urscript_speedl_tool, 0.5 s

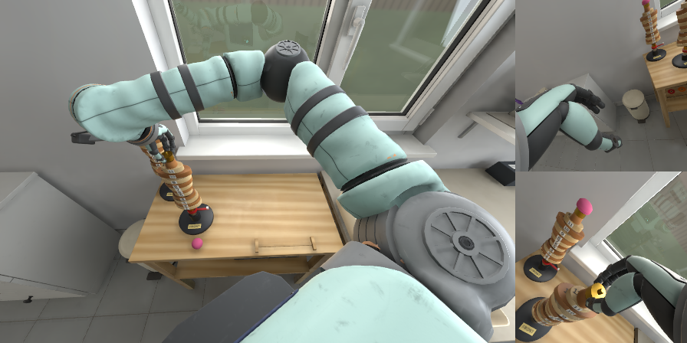R -234 318 338, 0 100 0, 1 0 100, 22, tips 13 22 104, 18 57 105, 4 58 105. L -526 276 -181, 17 98 11, 54 0 -84, 51, tips 12 -7 104, 18 -71 105, 3 -71 105. Base. Head -33 45. Camera 682, 2 74 67, 100 -3 0

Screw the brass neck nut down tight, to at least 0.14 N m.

speedl(in_tool([0.001, -0.001, 0.000, 0.00, 0.00, -0.32]), a=5) # right
rq_move(177) # right
set_thumb([-0.003, -0.019, 0.003]) # right
set_index([0.001, 0.012, 0.002]) # right
set_middle([0.000, 0.010, 0.001]) # right
speedl(in_tool([0.000, 0.000, 0.000, 0.00, 0.00, 0.00]), a=5) # left
rq_move(93) # left
set_thumb([0.000, 0.000, 0.000]) # left
set_index([0.000, 0.000, 0.000]) # left
set_middle([0.000, 0.000, 0.000]) # left
set_base([0.000, 0.000, 0.000])
set_head([0.00, 0.00])
